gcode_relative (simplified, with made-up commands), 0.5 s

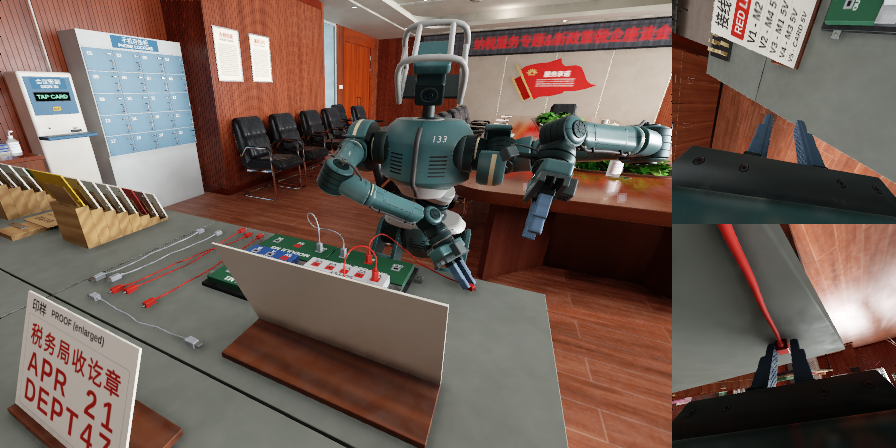R 288 209 16, 28 65 -70, -92 39 0, 19. L 473 309 268, 63 -11 -77, -78 -10 -62, 30. Base. Camera 1129 235 512, -82 -43 -38, -46 89 -1

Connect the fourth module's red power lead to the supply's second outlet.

T1 G91 G1 X0.5 Y-0.9 Z6.7 A0.1 B0.3 C-0.2 S0.0
